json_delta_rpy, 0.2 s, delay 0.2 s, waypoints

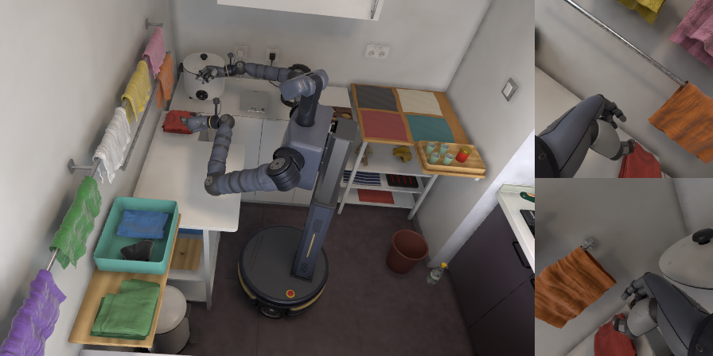R 667 -423 206, 45 82 -34, 88 -48 0, 22, tips 15 21 124, 15 72 125, 6 44 74, -10 40 66, -21 39 60. L 612 -112 205, 74 -58 -34, -62 -79 0, 22, tips 15 -21 125, 15 -72 126, 6 -43 74, -10 -40 66, -21 -39 60. Base. Camera -42 1226 1370, 12 -68 -73, -96 -26 9

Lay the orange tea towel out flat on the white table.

{"right": {"position": {"x": 61.4, "y": -6.3, "z": -5.7}, "rotation": {"roll": -0.3, "pitch": 0.0, "yaw": 0.1}, "thumb": {"thumb_x": 0.1, "thumb_y": -0.2, "thumb_z": 0.0}, "index": {"index_x": -0.2, "index_y": 0.1, "index_z": 0.0}, "middle": {"middle_x": 0.6, "middle_y": 0.1, "middle_z": -1.4}, "ring": {"ring_x": 0.1, "ring_y": 0.2, "ring_z": -0.2}, "little": {"little_x": 0.7, "little_y": 0.0, "little_z": 0.2}}, "left": {"position": {"x": 47.0, "y": -18.6, "z": -5.8}, "rotation": {"roll": 0.3, "pitch": -0.2, "yaw": -0.3}, "thumb": {"thumb_x": -0.4, "thumb_y": 0.4, "thumb_z": 0.0}, "index": {"index_x": 0.5, "index_y": 0.2, "index_z": -0.3}, "middle": {"middle_x": -0.1, "middle_y": -0.1, "middle_z": 0.2}, "ring": {"ring_x": 0.0, "ring_y": 0.0, "ring_z": -0.1}, "little": {"little_x": -0.1, "little_y": -0.3, "little_z": -1.1}}}
